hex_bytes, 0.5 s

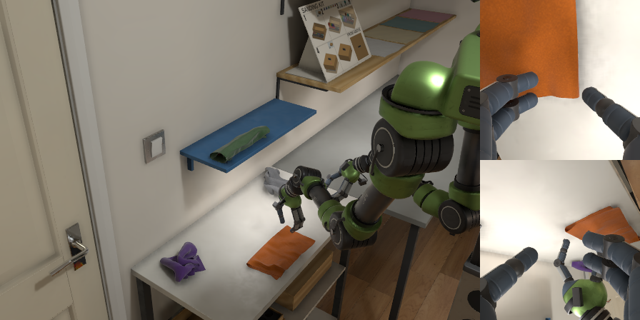R 335 972 1449, -65 74 -17, 26 0 -97, 44, tips 0 -31 145, 12 30 146, -12 30 146. L 188 1051 1371, 2 100 -2, -64 3 77, 44, tips 0 31 145, 12 -30 147, -12 -30 147. Camera 1093, 1 50 87, 100 -1 0

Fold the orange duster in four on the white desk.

800800800800800800A588008008008008008008008008007CC7EA8CA800800800A7A800800800800800800800800800
